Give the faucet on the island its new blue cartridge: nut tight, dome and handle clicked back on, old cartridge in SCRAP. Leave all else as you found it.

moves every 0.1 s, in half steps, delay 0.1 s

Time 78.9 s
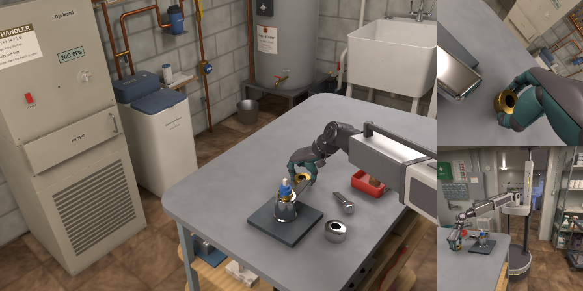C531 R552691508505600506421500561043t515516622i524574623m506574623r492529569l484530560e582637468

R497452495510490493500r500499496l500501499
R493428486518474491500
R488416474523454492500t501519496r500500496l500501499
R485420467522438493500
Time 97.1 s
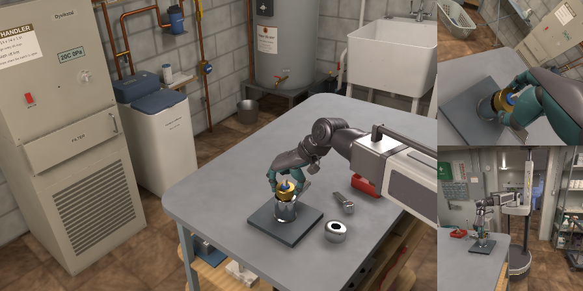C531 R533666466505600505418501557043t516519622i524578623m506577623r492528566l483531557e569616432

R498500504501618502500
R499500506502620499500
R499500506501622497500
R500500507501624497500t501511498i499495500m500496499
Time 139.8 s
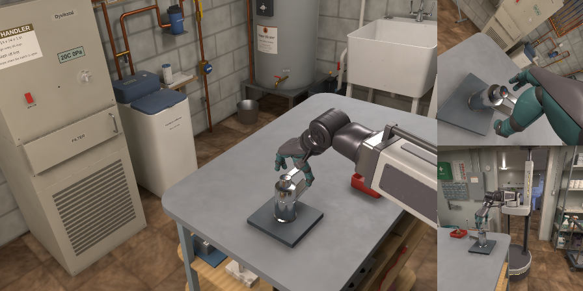C531 R538650462514598514438498579082t515502622i526603619m506594623r491531578l482532570e566604415

R499406503i499493502
R499418503
R499442503
R501472502
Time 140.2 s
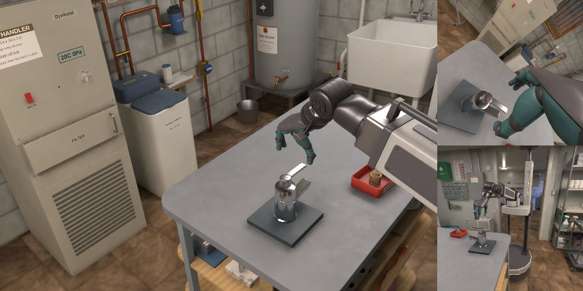C531 R538632462514598514438498579080t515500622i524596622m506595623r491531578l482532570e565589416

R501490502
hold
R499502503
hold
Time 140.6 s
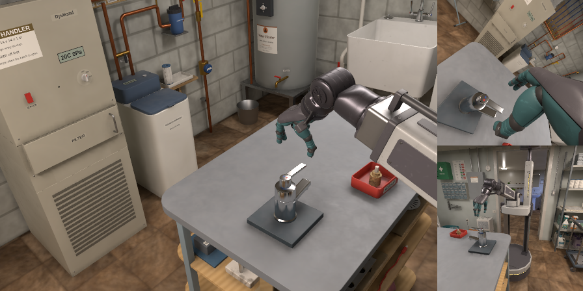C531 R538628462514598513438498579080t515500622i524595622m506595623r491531578l482532570e565586416

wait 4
R501502504
hold
hold
hold
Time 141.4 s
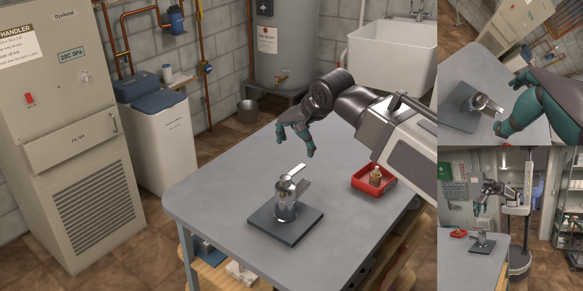C531 R538628462514598513438498579080t515500622i524595622m506595623r491531578l482532570e565586416

hold
hold
hold
hold
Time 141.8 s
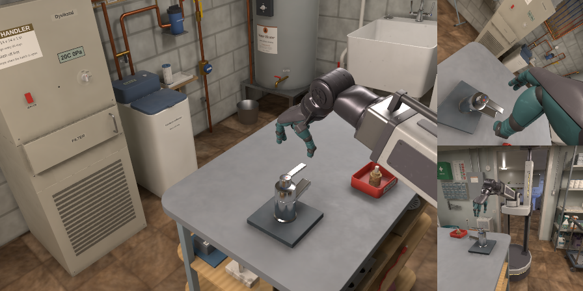C531 R538628462514598513438498579080t515500622i524595622m506595623r491531578l482532570e565586416

hold
hold
hold
hold
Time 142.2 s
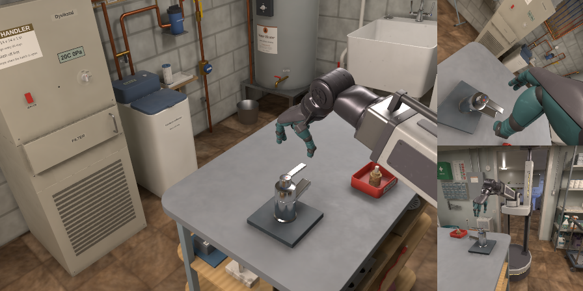C531 R538628462514598513438498579080t515500622i524595622m506595623r491531578l482532570e565586416

done
